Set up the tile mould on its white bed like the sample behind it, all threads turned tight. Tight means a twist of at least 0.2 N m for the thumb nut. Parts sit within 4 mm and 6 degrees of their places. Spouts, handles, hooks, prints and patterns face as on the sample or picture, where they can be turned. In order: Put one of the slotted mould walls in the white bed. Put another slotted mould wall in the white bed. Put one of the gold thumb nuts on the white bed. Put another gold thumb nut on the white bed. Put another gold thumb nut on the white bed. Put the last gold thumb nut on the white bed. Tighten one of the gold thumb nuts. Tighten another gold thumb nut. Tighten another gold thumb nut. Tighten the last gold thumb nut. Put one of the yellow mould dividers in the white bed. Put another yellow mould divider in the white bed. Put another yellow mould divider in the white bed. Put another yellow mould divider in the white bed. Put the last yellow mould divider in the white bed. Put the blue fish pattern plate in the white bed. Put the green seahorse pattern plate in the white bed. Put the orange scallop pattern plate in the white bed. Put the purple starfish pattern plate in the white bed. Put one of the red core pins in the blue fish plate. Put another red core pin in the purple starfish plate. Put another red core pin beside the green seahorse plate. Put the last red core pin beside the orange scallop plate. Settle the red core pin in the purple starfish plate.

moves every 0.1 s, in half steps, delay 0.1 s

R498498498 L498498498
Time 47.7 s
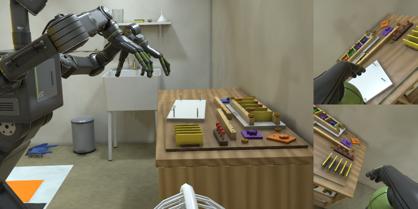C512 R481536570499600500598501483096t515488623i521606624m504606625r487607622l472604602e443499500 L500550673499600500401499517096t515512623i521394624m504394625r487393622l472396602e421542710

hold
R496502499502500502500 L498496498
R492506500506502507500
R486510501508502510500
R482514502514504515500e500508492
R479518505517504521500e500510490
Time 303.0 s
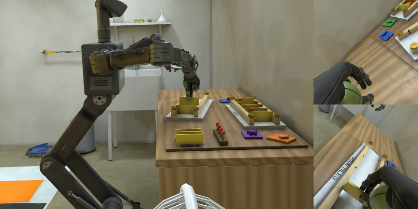C512 R541584698503600502521497598002t515539625i524556626m506555626r490543556l478541551e507523605 L527562820499600501401499510016t515469624i524438625m506438625r490460566l479461559e436545838

R497522497t501508497i499495498m500494497
R498510498t500503499i500498499m500498499
Rt500499500i500501500m500501500
Rt500497500i500504500m500504500
Rt500495500i500506500m500505500
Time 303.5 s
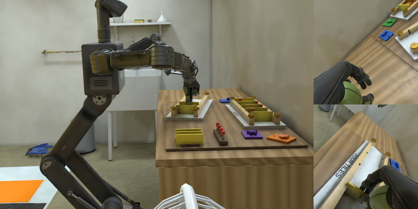C512 R541590698503600502521497598003t515538625i524557625m507556626r490543556l478541551e507525605 L527562820499600501401499510016t515469624i524438625m506438625r490460566l479461559e436545838

Rt500493499i500506500m500506500r500498504l500500503
R500498498t500496500i500502500m500503500l500499503
Rr500498507l501498506e500490502
Rm500499500r500500504l501498504
Rt500501500i500499500r500500503l500500503
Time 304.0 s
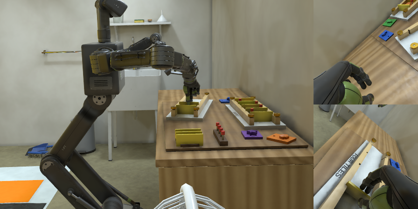C512 R541590698503600502521497598015t515532625i524562625m507562626r490541560l478540555e507525606 L527562820499600501401499510016t515469624i524438625m506438625r490460566l479461559e436546838

R498496500r500500502l500500502
Rr500500502
Rr500500502
Rr500500502l500500501
hold
R498496498t500498500i500502500m500502500r500499501
R498482498
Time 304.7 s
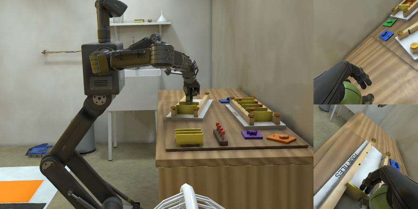C512 R541590698503600502521497598014t515532625i524561625m507561626r490541566l478539559e507524606 L527562820499600501401499510016t515469624i524438625m506438625r490460566l479461559e436546838

R499464494
R495458470
R491462441500498500500
R489476416500496500500
R490490400498494500500e442512435
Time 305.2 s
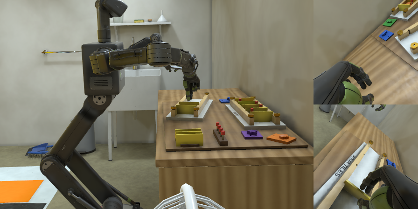C512 R541582692503600502520497598017t515531625i524563625m507563626r490540566l478539559e503522600 L527562820499600501401499510016t515469624i524438625m506438625r490460566l479461559e436546838

R489498396498494502500e439512440
R489498396500494502500e436512445
R489500396498494500500
R487498396498494500500
R487498398498494502500
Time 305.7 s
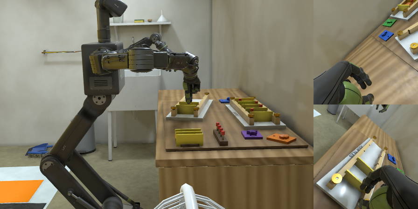C512 R538581664503600502515498599018t515531625i524563625m507563626r490540566l478539559e486526584 L527562820499600501401499510016t515469624i524438625m506438625r490460566l479461559e436545838

R489500396498494502500
R489500396498494500500
R489498396498494500500e448500479
R489498398498494502500
R489498398498494502500
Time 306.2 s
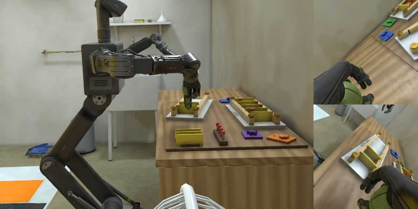C512 R535581633502600501509499600018t515530625i524563625m507563626r490540566l478539559e468529575 L527562819499600501401499510016t515469624i524438625m506438625r490460566l479461559e436546838

R489500398498494500500
R491498397498494500500
R489500398498494502500
R490500400498494502500
R489506406498494500500
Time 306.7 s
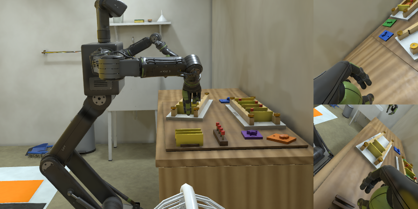C512 R532581608501600501504499600018t515530625i524563625m507563626r490540566l478539559e462531573 L527562819499600501401499510016t515469624i524438625m506438625r490460566l479461559e436546838

R492514418
R494522446498498500500
R498524474
R498516492
hold
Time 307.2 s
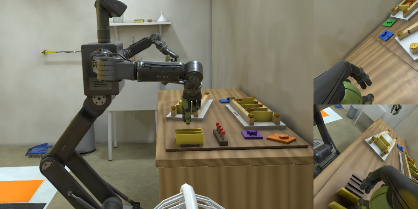C512 R530586590501600500501500600018t515530625i524563625m507563626r490540566l478539559e461532573 L527562819499600501401499510016t515469624i524438625m506438625r490460566l479461559e436546838

hold
hold
R500498500
hold
R500504502
R502518502e506498501
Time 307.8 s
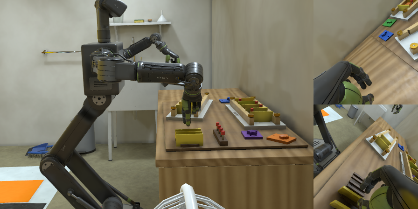C512 R530586590501600500501500600018t515530625i524563625m507563626r490540566l478539559e461532573 L527562819499600501401499510016t515469624i524438625m506438625r490460566l479461559e436546838

R502526502500498500500e508498500
R500526500e506502499
R498522500e502506500
R498516500e502504500
R498512500t500507500i500495500m500494500e502500500
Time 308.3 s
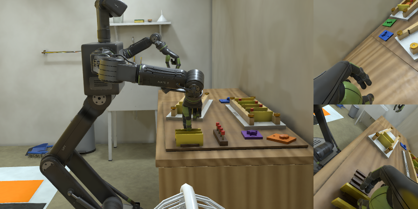C512 R531593590501600500500500600018t515530625i524563625m507563626r490540566l478539559e462533573 L527562819499600501401499510016t515469624i524438625m506438625r490460566l479461559e436545838

R500506500
R500502500t500507500i500495500m500494500
Rt500506500i500495500m500494500
Rt500506500i500495500m500494500
Rt500501499i500495500m500499499
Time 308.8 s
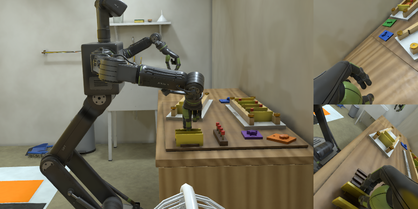C512 R531594590501600500500500600004t515538625i524557626m507556626r490540566l478539559e463533573 L527562819499600501401499510016t515469624i524438625m506438625r490460566l479461559e436545838

Rt501506498i499499499m499497498
Rt501511496i499498498m499495497r500500499l501500499
R498492500t501516495i499496498m499493497r500500497l501500497
R498478500i499494498
R500468500r500500497
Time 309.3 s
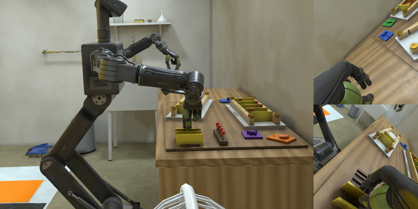C512 R531593590501600500500500600002t515539625i524556625m506555626r490540564l479539557e462533573 L527562819499600501401499510016t515469624i524438625m506438625r490460566l479461559e436545838

R500470500m500492497r500500497l500500498
R498478500l501500498
R498488500r500500497l501501498
Rr500500497l500501498
hold
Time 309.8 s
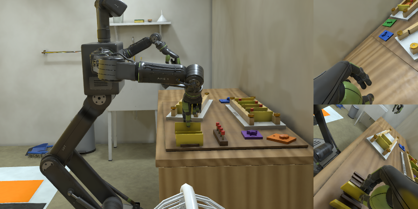C512 R531588590501600500500500600002t515539625i524556625m507555626r491540560l479540554e462532573 L527562819499600501401499510016t515469624i524438625m506438625r490460566l479461559e436545838

Rr500501497l500500498
hold
Rl500501498
R501500504
Rr499501499
hold
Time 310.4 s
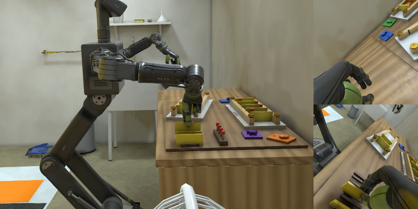C512 R531588590501600500500500600002t515539625i524556625m507555626r491541557l478541551e462532573 L527562819499600501401499510016t515469624i524438625m506438625r490460566l479461559e436545838

hold
R498480502m499492496r500502500
R499462506500502500500
R501442524500504500500
R504432546502504500500
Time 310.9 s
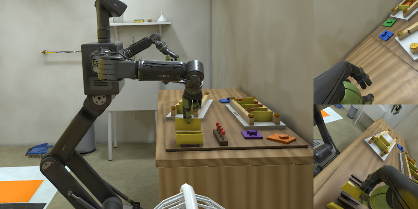C512 R531583591500600500501500600001t515539625i524556625m507555626r490543556l478541551e462531573 L527562819499600501401499510016t515469624i524438625m506438625r490460566l479461559e436545838

R507450576502504500500
R512474598502504500500
R514492608502504500500e520488508
R512498610502506500500e528492508
R512498610502506500500e529492510
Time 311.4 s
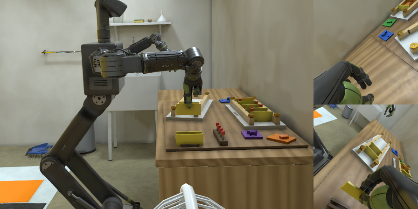C512 R534574615501600501505499600001t515539625i524556625m507555626r490543556l478541551e464529574 L527562819499600501401499510016t515469624i524438625m506438625r490460566l479461559e436545838

R512498610502506500500
R512498608502506500500
R512500608502506500500
R512498608502506498500
R512498608502506498500e556488530
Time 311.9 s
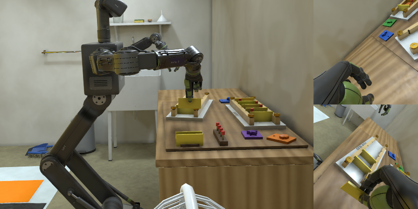C512 R538574645500600502510498599001t515539625i524556625m507555626r490543556l478541551e475527578 L527562819499600501401499510016t515469624i524438625m506438625r490460566l479461559e436545838

R512498608502506500500e559484536
R512498608502506500500e563484543
R512498608503506497500e562482550
R512498606503506497500e562478558
R512498606502506500500
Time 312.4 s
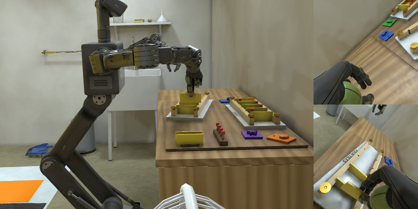C512 R542574679501600503516497599001t515539625i524556625m507555626r490543556l478541551e496521593 L527562820499600501401499510016t515469624i524438625m506438625r490460566l479461559e436545838

R512498606502506500500
R510498606502504498500
R511498604502504498500e551478581
R510504600502504498500
R508510588502504498500
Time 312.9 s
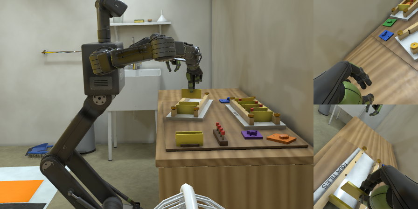C512 R546575705502600503520496598001t515539625i524556625m507555626r490543556l478541551e509518610 L527562820499600501401499510016t515469624i524438625m506438625r490460566l479461559e436545838

R505520558502504500500
R502524528
R500514508
hold
hold
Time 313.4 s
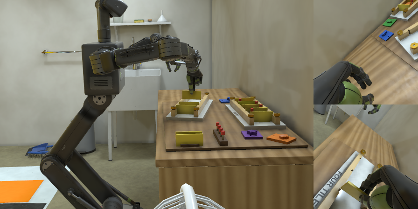C512 R547579717502600504522496597001t515539625i524556625m507555626r490543556l478541551e515518622 L527562819499600501401499510016t515469624i524438625m506438625r490460566l479461559e436545838

R498498498
hold
hold
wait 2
R497496497
R497496495
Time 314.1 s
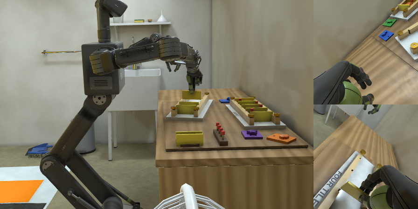C512 R547579717502600504522496597001t515539625i524556625m507555626r490543556l478541551e515518622 L527562820499600501401499510016t515469624i524438625m506438625r490460566l479461559e436545838

hold
hold
hold
R498506498498500498500
R497514497
R497514497
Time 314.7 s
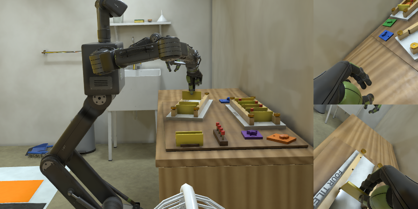C512 R547580716502600503522497597001t515539625i524556625m507555626r490543556l478541551e515518622 L527562820499600501401499510016t515469624i524438625m506438625r490460566l479461559e436545838

R497510497
R498508498
R498506498
hold
hold
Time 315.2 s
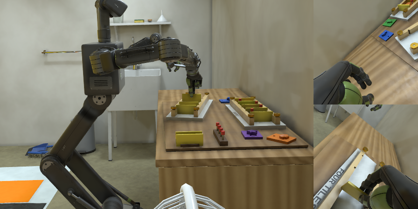C512 R547583716502600503522497597001t515539625i524556625m507555626r490543556l478541551e515520622 L527562820499600501401499510016t515469624i524438625m506438625r490460566l479461559e436545838

hold
R498514498500500498500e501496506
R498530498
R498532498
R499524496t502510497i499496499m499494497
Rt500503499i500499499m500498499
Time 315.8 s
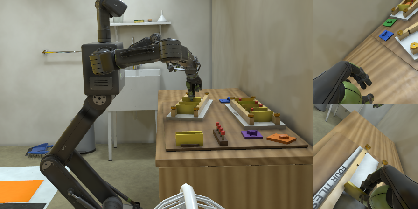C512 R546588716503600503522497597001t515539625i524556625m507555626r490543556l478541551e516521623 L527562820499600501401499510016t515469624i524438625m506438625r490460566l479461559e436546838

Rt500499500i500501500m500501500
R498500498t500497500i500503500m500503500
Rt500495500i500505500m500505500
Rt500494499i500506500m500507499r500498503l500500503
Rt500496499i500502500m499504499r500499503l500499503
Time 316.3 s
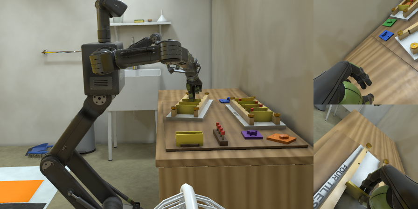C512 R547590716503600503522497597010t515535625i524560625m507559626r490543556l478541551e516522623 L527562820499600501401499510016t515469624i524438625m506438625r490460566l479461559e436545838

Rm499501499r500498507l501498506
Rt500501500r500500504l500499504
Rt500501500m500499500r500500504l500500503
R498496498r500500502l500500502
Rr500500502
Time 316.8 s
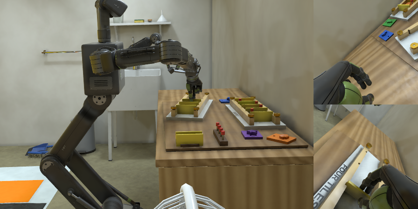C512 R547590716503600503522497597013t515533624i524561625m506561625r490541563l478540557e516522623 L527562820499600501401499510016t515469624i524438625m506438625r490460566l479461559e436546838

hold
Rr500499501l500500501
R500498498r500499501
R500496498t500498500i500502500m500502500
R498480498r500500501l501499501
R496464493
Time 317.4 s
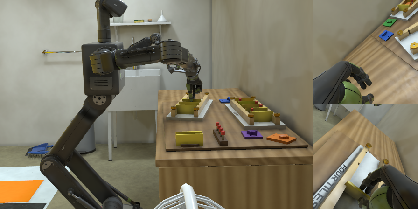C512 R547589716503600503522497597016t515532624i524562625m506562625r490540566l478539559e516521623 L527562820499600501401499510016t515469624i524438625m506438625r490460566l479461559e436546838

R494458466498500500500
R492462436498498500500
R488476412500496500500e462494424
R487490398e455502420
R486496392500496502500e449516417
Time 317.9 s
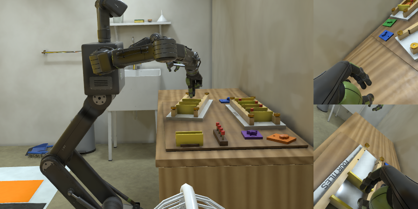C512 R545581702503600502521497598017t515531624i524563625m506563625r490540566l479539560e510519612 L527562820499600501401499510016t515469624i524438625m506438625r490460566l479461559e436545838

R484498393498494502500e446520424
R486498394498494502500e441518427
R486500394498494502500e438516434
R486500392500494500500e435516441
R486498392500494500500
